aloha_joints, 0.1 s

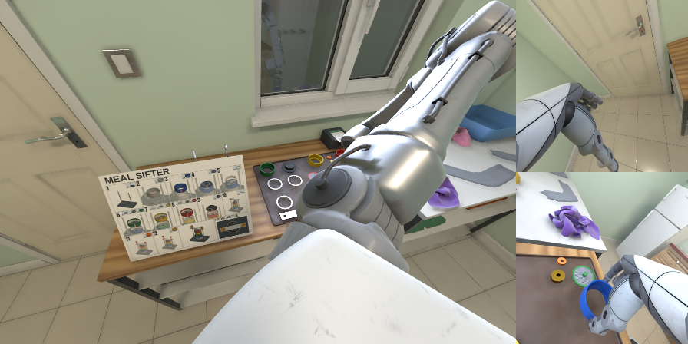R joints 49 121 -119 96 -83 58 -31, 48 -720 65, 0 0 -100, -99 -16 0, 47, tips 11 7 134, 17 92 135, 7 47 72, -11 44 64. L joints 15 81 20 132 80 -94 42, 490 448 372, 0 0 -100, -100 0 0, 104, tips 9 10 133, 25 -112 135, 6 -113 135, -11 -113 131. Torso joints 704. Base. Head -51 45. Camera 102 -64 625, 44 -55 -71, -78 -62 0
[0.255, 1.419, 0.341, 2.303, 1.396, -1.640, 0.738, 1.00, 0.009, 0.010, 0.133, 0.025, -0.112, 0.135, 0.006, -0.113, 0.135, -0.011, -0.113, 0.131, 0.847, 2.120, -2.070, 1.672, -1.442, 1.019, -0.535, 0.45, 0.011, 0.007, 0.134, 0.017, 0.092, 0.135, 0.007, 0.047, 0.072, -0.011, 0.044, 0.064, 0.704, 0.000, 0.000, 0.000, -0.898, 0.787]

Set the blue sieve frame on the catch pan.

[0.254, 1.418, 0.339, 2.303, 1.393, -1.639, 0.738, 1.00, 0.009, 0.010, 0.133, 0.025, -0.112, 0.135, 0.006, -0.113, 0.135, -0.011, -0.113, 0.131, 0.909, 2.150, -2.093, 1.679, -1.462, 1.060, -0.544, 0.30, 0.012, 0.023, 0.133, 0.017, 0.077, 0.134, 0.007, 0.047, 0.069, -0.011, 0.045, 0.061, 0.705, 0.000, 0.000, 0.000, -0.895, 0.786]
